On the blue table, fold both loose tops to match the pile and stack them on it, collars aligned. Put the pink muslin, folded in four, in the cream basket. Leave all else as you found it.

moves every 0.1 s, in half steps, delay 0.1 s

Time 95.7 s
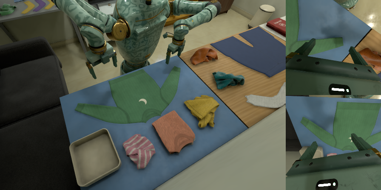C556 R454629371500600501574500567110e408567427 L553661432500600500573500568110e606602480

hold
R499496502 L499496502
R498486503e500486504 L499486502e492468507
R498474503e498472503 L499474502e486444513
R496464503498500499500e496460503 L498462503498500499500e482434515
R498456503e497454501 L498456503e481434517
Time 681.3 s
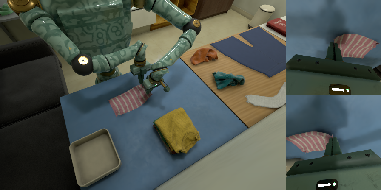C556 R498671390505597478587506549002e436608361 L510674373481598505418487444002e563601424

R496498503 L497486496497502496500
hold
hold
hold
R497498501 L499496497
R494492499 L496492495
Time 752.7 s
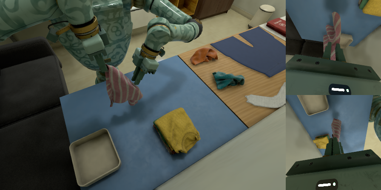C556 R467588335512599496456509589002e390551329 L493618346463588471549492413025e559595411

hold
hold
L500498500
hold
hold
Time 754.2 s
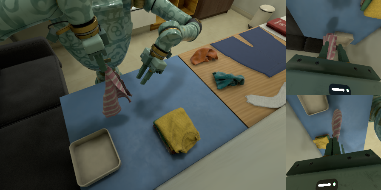C556 R467588335512599496456509589002e390551329 L501621351450581469548496412029e564601427

L516528513491502525507
L507534508491502525500
L502538505491502525505
L500542504491502525500
L497548505490502522503
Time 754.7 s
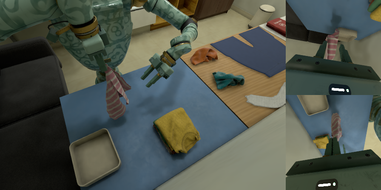C556 R467588335512599496456508589002e390551329 L504630353432565464546499411041e562610441

L496548507491502520500
L494544506492500518500
L495532504495500513500
L496520503496500507500
L497508501
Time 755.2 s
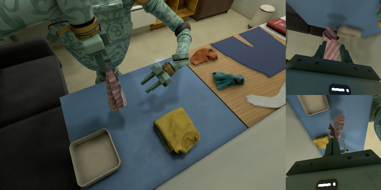C556 R467588335512599496456509589002e390551329 L503641355423551461545500411044e558618447

hold
L499500502
hold
hold
hold
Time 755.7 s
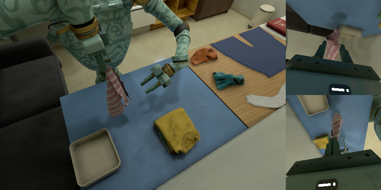C556 R467588335512599496456509589002e390551329 L503641355423550461545500411044e557618447

hold
hold
hold
hold
hold
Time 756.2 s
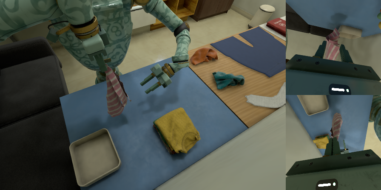C556 R467588335512599496456509589002e390551329 L503641355423550461545500411044e557618447

hold
hold
hold
hold
hold
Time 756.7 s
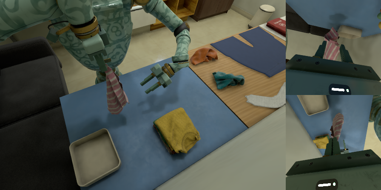C556 R467588335512599496456509589002e390551329 L503641355423550461545500411044e557618447

hold
hold
hold
hold
hold
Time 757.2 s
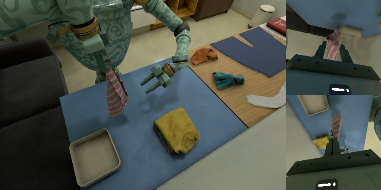C556 R467588335512599496456509589002e390551329 L503641355423550461545500411044e557618447

hold
hold
hold
hold
hold
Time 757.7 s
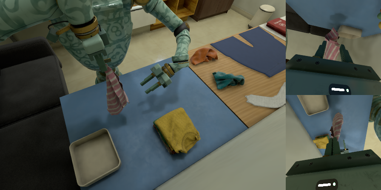C556 R467588335512599496456509589002e390551329 L503641355423550461545500411044e557618447

hold
hold
hold
hold
hold
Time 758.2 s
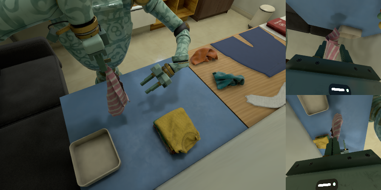C556 R467588335512599496456509589002e390551329 L503641355423550461545500411044e557618447

hold
hold
hold
hold
hold
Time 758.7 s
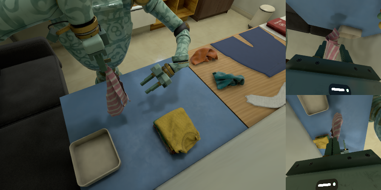C556 R467588335512599496456509589002e390551329 L503641355423550461545500411044e557618447

hold
hold
hold
hold
hold
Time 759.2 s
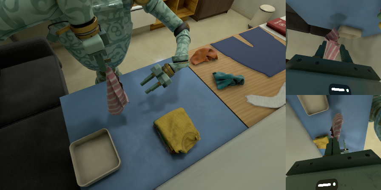C556 R467588335512599496456509589002e390551329 L503641355423550461545500411044e557618447

hold
hold
hold
hold
hold
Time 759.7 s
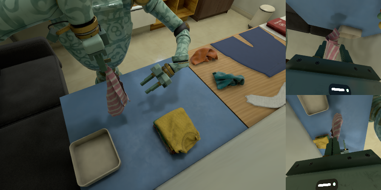C556 R467588335512599496456509589002e390551329 L503641355423550461545500411044e557618447

hold
hold
hold
hold
hold
hold
